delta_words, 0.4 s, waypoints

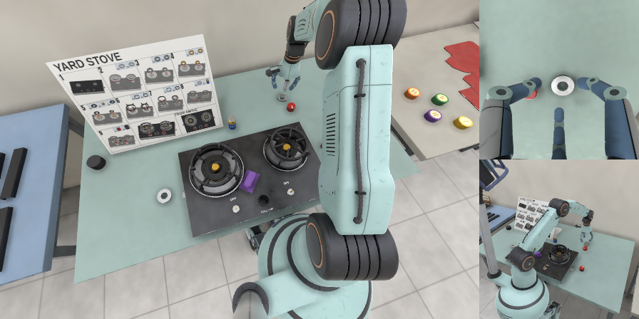R 196 602 616, 0 100 -1, 16 1 99, 64, tips 0 -40 147, 34 20 147, -34 20 147. Base. Head -17 66. Camera 664, 0 91 41, 100 0 0

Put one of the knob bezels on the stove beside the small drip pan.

R right 10 down 37 away 12 cw 1 close 1t500499500i500500500m500500500 B500500500 E499499
